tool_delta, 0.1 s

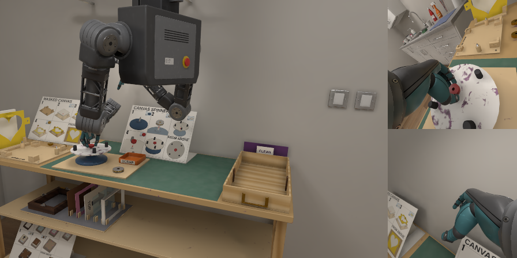R -421 144 1643, -46 85 25, 6 -25 97, 48, tips 15 3 124, 15 90 125, 6 44 74, -10 40 66. L -514 433 1379, -1 100 1, 89 0 46, 26, tips 14 -26 125, 24 -67 125, 6 -66 125, -10 -43 56. Base. Camera 533, 1 23 97, 100 -5 0

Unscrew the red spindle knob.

R500500500t500500501i501500500m500500500r500500500 L501500500500499507509t500507500i500493500m500492500r500501502
